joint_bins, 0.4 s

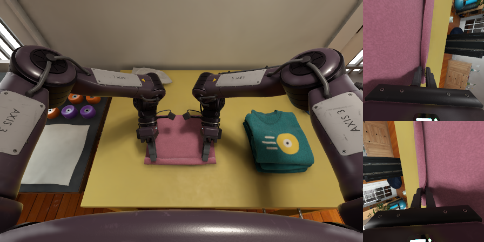R joints 87 7 -131 65 -74 56 52, 375 -87 806, -73 12 -68, 68 -1 -73, 10. L joints 88 9 -133 67 -72 57 52, 375 104 806, -73 -12 -68, -68 0 73, 10. Torso joints 720. Base. Head 0 56. Camera 128 0 1418, 55 0 -83, 0 -100 0

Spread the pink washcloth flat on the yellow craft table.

134 161 156 177 145 69 160 31 134 162 155 176 145 69 159 35 128 128 128 128 128 128
